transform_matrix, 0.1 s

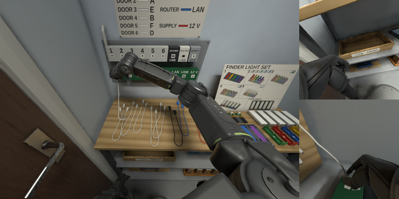R 699 -92 1032, 64 -30 -71, 42 91 0, 2, tips 13 29 104, 14 48 106, 5 38 53, -9 35 47, -18 35 43. L 265 17 661, -23 -32 -92, -97 13 20, 81, tips 13 10 103, 18 -89 104, 3 -90 105, -11 -90 102, -24 -88 86. Base. Head -24 40. Camera 130 -35 1327, 70 -31 -64, -41 -91 0
right matrix: -0.643 0.422 0.639 0.699 0.299 0.907 -0.298 -0.092 -0.705 0.000 -0.709 1.032; gripper: 0.002; thumb: 0.013 0.029 0.104; index: 0.014 0.048 0.106; middle: 0.005 0.038 0.053; ring: -0.009 0.035 0.047; little: -0.018 0.035 0.043
left matrix: -0.056 -0.970 -0.235 0.265 -0.939 0.132 -0.319 0.017 0.340 0.202 -0.918 0.661; gripper: 0.081; thumb: 0.013 0.010 0.103; index: 0.018 -0.089 0.104; middle: 0.003 -0.090 0.105; ring: -0.011 -0.090 0.102; little: -0.024 -0.088 0.086
base: 0.000 0.000 0.000
head: -0.420 0.699

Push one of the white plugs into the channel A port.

right matrix: -0.640 0.422 0.642 0.701 0.299 0.907 -0.298 -0.093 -0.707 0.002 -0.707 1.034; gripper: 0.000; thumb: 0.014 0.040 0.101; index: 0.015 0.037 0.101; ring: -0.008 0.035 0.047
left matrix: -0.056 -0.970 -0.235 0.265 -0.939 0.132 -0.319 0.016 0.340 0.202 -0.918 0.661
base: 0.000 0.000 0.001
head: -0.419 0.699
